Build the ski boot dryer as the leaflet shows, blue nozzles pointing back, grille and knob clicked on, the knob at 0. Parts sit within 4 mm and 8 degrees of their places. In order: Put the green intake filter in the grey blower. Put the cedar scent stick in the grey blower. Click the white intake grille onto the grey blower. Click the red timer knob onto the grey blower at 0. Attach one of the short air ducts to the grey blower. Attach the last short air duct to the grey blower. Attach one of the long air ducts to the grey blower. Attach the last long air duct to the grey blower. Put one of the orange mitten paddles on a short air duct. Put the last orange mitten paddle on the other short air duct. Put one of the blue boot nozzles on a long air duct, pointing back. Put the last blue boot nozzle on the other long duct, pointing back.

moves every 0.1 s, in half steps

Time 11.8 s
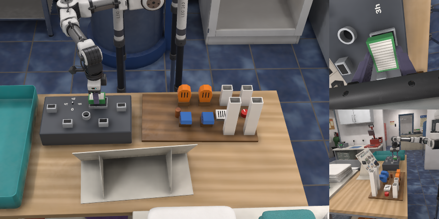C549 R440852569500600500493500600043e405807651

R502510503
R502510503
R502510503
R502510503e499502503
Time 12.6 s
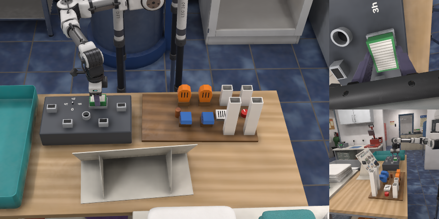C549 R441857570500600500493500600043e405809652

R500510500e499504503
R500510500e500504500
R500510500e499506503
R500510500e499506503
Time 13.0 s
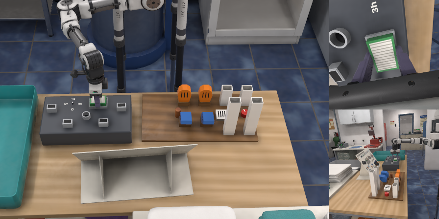C549 R441859570500600500493500600043e405810652

R500508500e499504503
R500506500e500502500
R500506500500500500500
hold
hold
R500500500
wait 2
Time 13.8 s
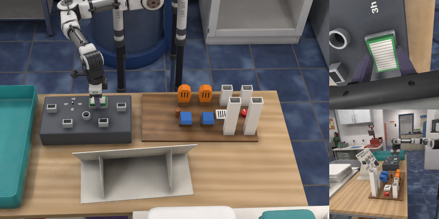C549 R441859570500600500493500600043e405810652

hold
R500500500500500500517
hold
hold
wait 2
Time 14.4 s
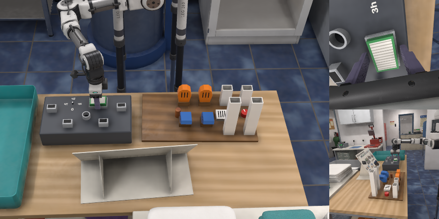C549 R441859570500600500493500600060e405810652

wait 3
R500482500
R501462502
R506452501500502500500
R510456501500506500486
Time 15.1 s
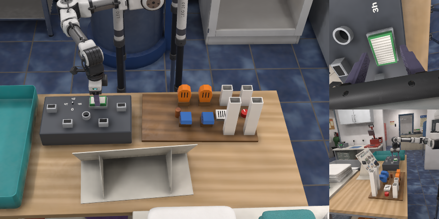C549 R441853570500600500494500600060e405807652

R514470500500508500500
R522482500500510500500
R540494499500518500500e505492482
R562500499500528500500e508490473
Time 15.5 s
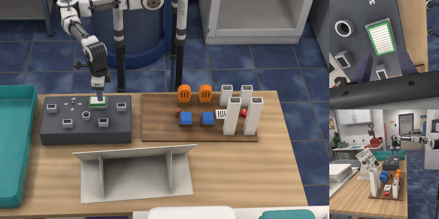C549 R446849570500600500502500600046e406805650

R575504500500534500500
R580508502500538500500
R583510502500538500500
R585510501502538499500e518498454
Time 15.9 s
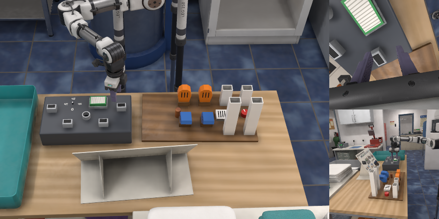C549 R462850570500600500527501596046e408805642

R585508501502538499500
R584508499500538500500
R584510499499538498500
R582514500499538498500
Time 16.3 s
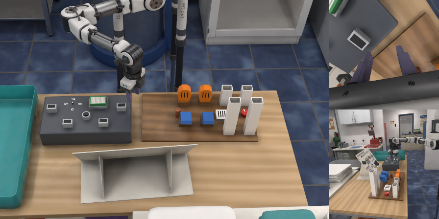C549 R479852570500600500552500586046e413805632

R583518502500540500500e534500446
R583520502500540500500e537500447
R585520501500538500500e542504443
R582522500499538498500e544510447
